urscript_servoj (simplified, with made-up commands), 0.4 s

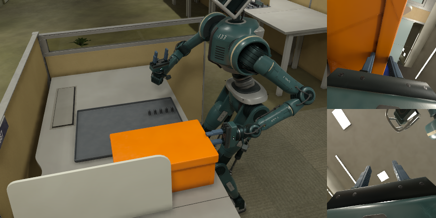R joints 30 47 -63 92 34 102 -116, 368 -212 323, -11 29 95, -94 -34 -1, 60. L joints -55 18 26 122 -1 19 -58, 306 405 148, 100 2 2, -2 -1 100, 37. Torso joints 397. Base. Camera 692 1362 949, -17 -83 -53, -97 22 -4
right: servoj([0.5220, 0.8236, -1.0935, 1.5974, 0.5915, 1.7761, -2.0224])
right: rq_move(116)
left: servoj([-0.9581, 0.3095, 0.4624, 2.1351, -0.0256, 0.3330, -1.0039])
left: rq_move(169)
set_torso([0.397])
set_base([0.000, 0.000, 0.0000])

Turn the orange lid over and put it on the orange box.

left: servoj([-0.9561, 0.3049, 0.4618, 2.1331, -0.0264, 0.3382, -1.0064])
left: rq_move(255)
set_base([0.000, 0.000, -0.0003])
